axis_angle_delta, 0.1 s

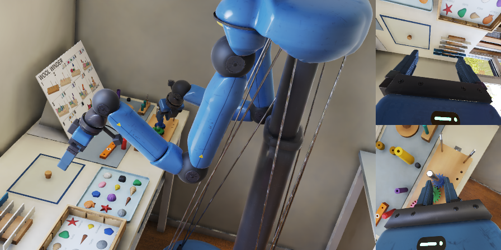R 339 -338 88, 33 -42 -85, -79 -62 0, 30. L 482 285 247, 43 0 -90, 0 100 0, 94. Base. Camera 31 1371 1071, 10 -86 -50, -97 -20 15

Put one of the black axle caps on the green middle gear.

right position: -0.3 2.0 2.0; rotation: 0.66 0.33 -0.68 0.7; gripper: 3.0
left position: 0.0 0.0 0.0
base: 0.0 0.0 0.0
